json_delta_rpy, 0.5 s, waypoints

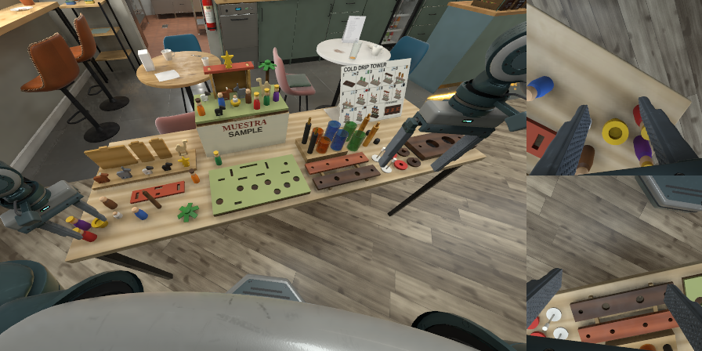R 479 -351 281, 0 0 -100, 0 100 0, 128. L 274 580 96, 0 0 -100, -87 50 0, 61. Base. Camera 127 9 638, 60 7 -80, 11 -99 0

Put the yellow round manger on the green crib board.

{"right": {"position": {"x": 0.1, "y": 0.1, "z": 0.0}, "rotation": {"roll": 0.0, "pitch": -0.1, "yaw": 0.0}}, "left": {"position": {"x": 15.8, "y": 21.5, "z": 18.8}, "rotation": {"roll": -0.1, "pitch": 0.1, "yaw": 25.3}}}
